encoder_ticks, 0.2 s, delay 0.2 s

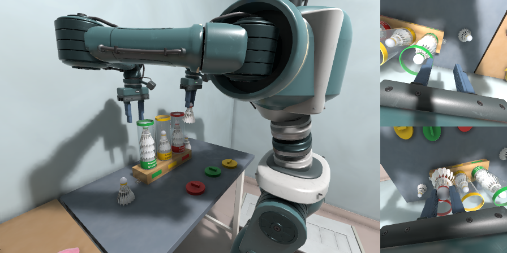R joints 86 29 -79 110 -97 98 -102, 420 -69 327, 12 1 -99, -4 100 1, 24. L joints 94 38 -95 92 -88 87 -125, 504 173 295, 2 1 -100, -1 100 1, 44. Torso joints 485. Base. Camera -77 565 461, 59 -76 -29, -79 -61 0
3023,2374,1150,3304,943,3164,889,24,3119,2475,966,3096,1042,3039,627,44,485,0,0,2048

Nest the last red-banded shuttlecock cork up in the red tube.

3081,2393,1174,3277,909,3170,833,20,3058,2596,921,3157,990,2959,574,44,482,0,0,2048
